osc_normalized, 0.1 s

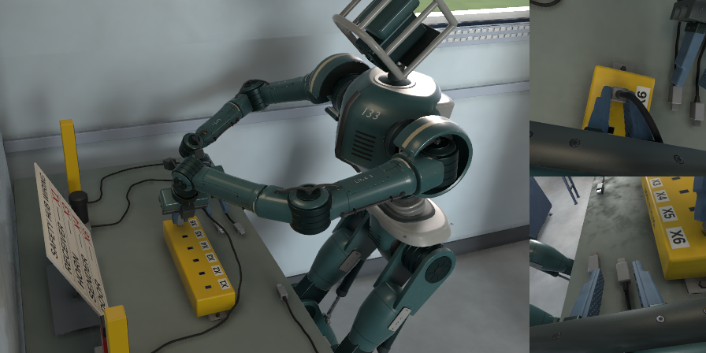R 427 -142 867, -9 86 -49, 99 11 1, 38. L 540 -88 900, -1 -48 -88, -100 0 1, 17. Base. Camera 848 1159 1775, -34 -79 -50, -93 36 5

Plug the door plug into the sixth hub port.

[0.000, 0.000, 0.000, 0.000, 0.000, 0.000, 0.32, 0.004, -0.004, -0.022, 0.000, 0.000, 0.000, 1.00, 0.000, 0.000, 0.000]
